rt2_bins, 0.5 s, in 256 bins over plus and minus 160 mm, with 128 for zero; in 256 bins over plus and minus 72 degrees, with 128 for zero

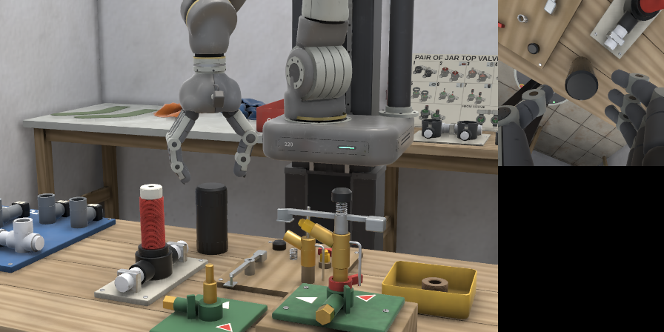R 409 -105 162, 0 0 -100, 50 -87 0, 82, tips 0 -53 176, 30 51 178, 0 51 178, -30 51 178. Camera 1680 459 456, -91 -35 -21, -36 93 -1

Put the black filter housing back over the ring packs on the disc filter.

0 129 127 99 128 128 128 148 128 134 128 128 122 128 128 122 128 128 122 128
